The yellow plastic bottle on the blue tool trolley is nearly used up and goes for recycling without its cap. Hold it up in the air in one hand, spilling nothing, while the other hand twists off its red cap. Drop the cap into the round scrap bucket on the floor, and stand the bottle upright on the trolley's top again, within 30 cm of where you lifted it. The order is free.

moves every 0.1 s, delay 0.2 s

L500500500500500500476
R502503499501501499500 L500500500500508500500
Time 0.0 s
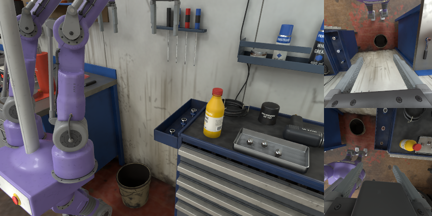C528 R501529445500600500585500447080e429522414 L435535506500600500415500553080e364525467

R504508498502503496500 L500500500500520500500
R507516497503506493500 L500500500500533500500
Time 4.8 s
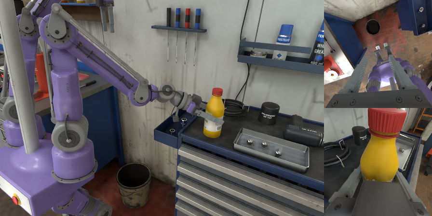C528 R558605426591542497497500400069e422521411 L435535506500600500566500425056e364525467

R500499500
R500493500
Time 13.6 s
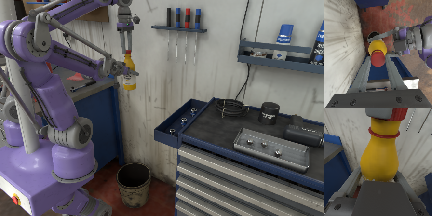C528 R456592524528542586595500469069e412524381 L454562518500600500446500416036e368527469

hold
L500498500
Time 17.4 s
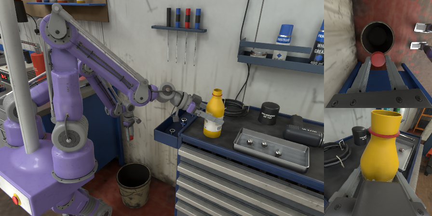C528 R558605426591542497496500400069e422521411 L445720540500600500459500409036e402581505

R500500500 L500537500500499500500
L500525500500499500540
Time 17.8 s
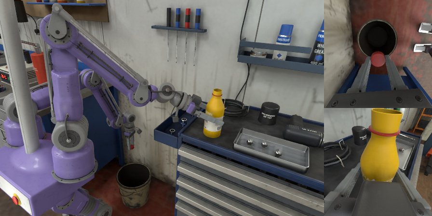C528 R558606426591542497496500400080e422521411 L445736540500600500460500408036e405596507

L500500500500500500536
hold
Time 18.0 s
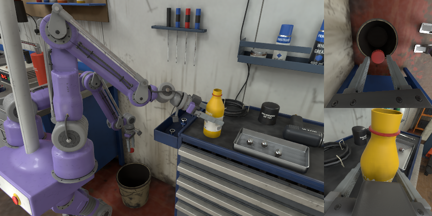C528 R558606426591542497496500400080e422521411 L445737540500600500460500408059e405597507

hold
R499500500
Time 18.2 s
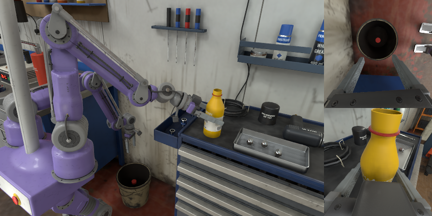C528 R558606426591542497496500400080e422521411 L445737540500600500461500408080e405597507

R494497501
R487493501
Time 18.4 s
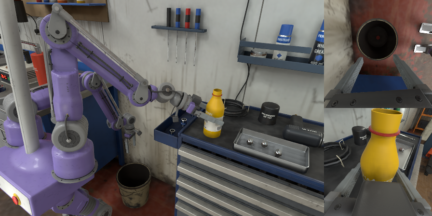C528 R558606426591542497496500400080e422521411 L445737540500600500461500408080e405597507

R476489501
R467485501
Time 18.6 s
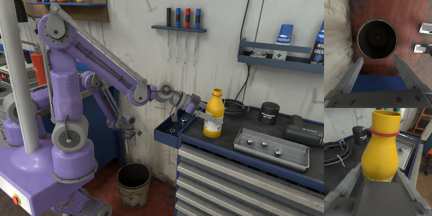C528 R556604426591542497496500400080e419521410 L445737540500600500461500408080e405597507

R461482501
R459481501
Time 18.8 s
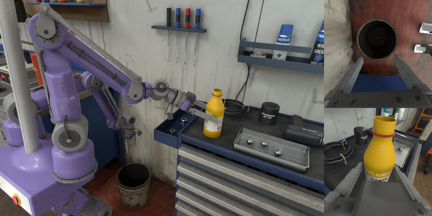C528 R549601426591542497496500400080e410521407 L445737540500600500461500408080e405597507

R461482501
R465484501
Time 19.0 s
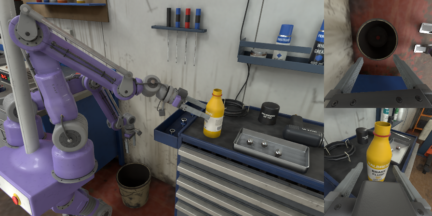C528 R540597427591542497496500400080e398523403 L445737540500600500461500408080e405597507

R474488501
R483492501
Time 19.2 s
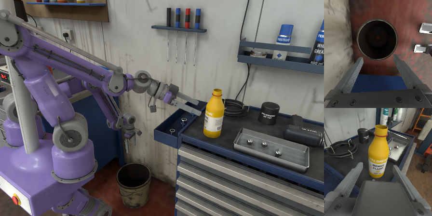C528 R532593427591542497496500400080e387526397 L445737540500600500461500408080e405597507

R493496501
hold
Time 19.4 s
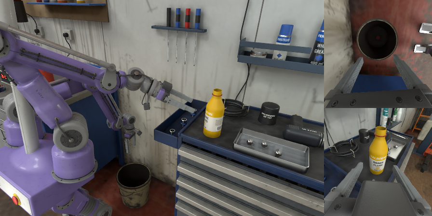C528 R528592427591542497496500400080e382528394 L445737540500600500461500408080e405597507

R500500500
hold
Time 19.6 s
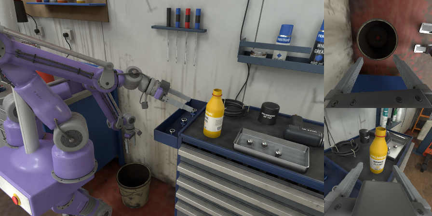C528 R528591427591542497496500400080e381529393 L445737540500600500461500408080e405597507

R500500500
hold
hold
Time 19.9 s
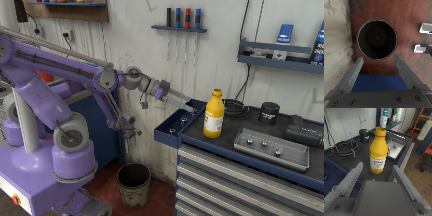C528 R527591427591542497496500400080e381529393 L445737540500600500461500408080e405597507

hold
hold
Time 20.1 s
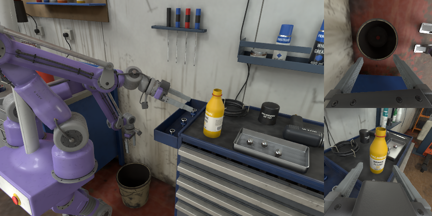C528 R528591427591542497496500400080e381529393 L445737540500600500461500408080e405597507

hold
hold
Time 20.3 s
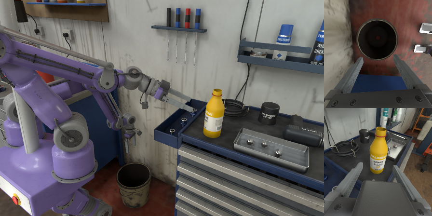C528 R528591427591542497496500400080e381529393 L445737540500600500461500408080e405597507

hold
hold
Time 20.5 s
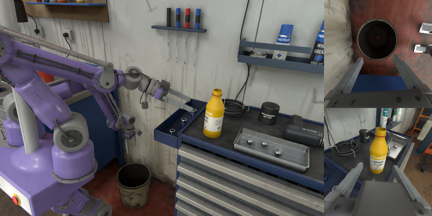C528 R528591427591542497496500400080e381529393 L445737540500600500461500408080e405597507

done
